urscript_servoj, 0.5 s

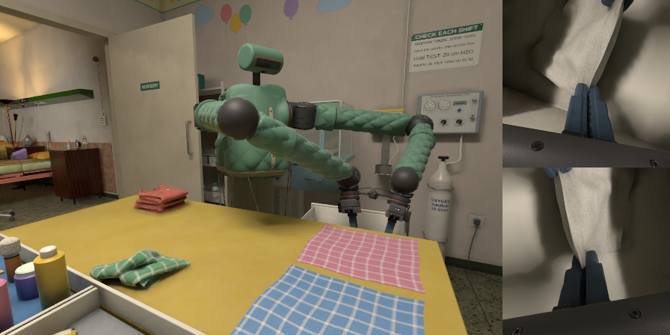R joints 89 -2 -116 107 62 -76 71, 559 241 756, 34 -5 -94, 67 -68 28, 3. L joints 75 69 -101 118 83 -52 -82, 627 316 757, 8 -34 -94, -75 60 -28, 2. Torso joints 647. Base. Camera 1330 -298 1143, -97 20 -16, 21 98 -2
servoj([1.5513, -0.0402, -2.0279, 1.8620, 1.0842, -1.3329, 1.2405]) # right
rq_move(249) # right
servoj([1.3158, 1.2014, -1.7663, 2.0614, 1.4463, -0.9134, -1.4394]) # left
rq_move(251) # left
set_torso([0.647])
set_base([0.000, 0.000, 0.0000])

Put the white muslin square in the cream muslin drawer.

servoj([1.4928, -0.0174, -2.0162, 1.8476, 1.0817, -1.2276, 1.2028]) # right
rq_move(255) # right
servoj([1.3094, 1.1749, -1.7943, 2.0325, 1.4488, -1.0172, -1.4443]) # left
rq_move(255) # left
set_base([0.000, 0.000, -0.0003])
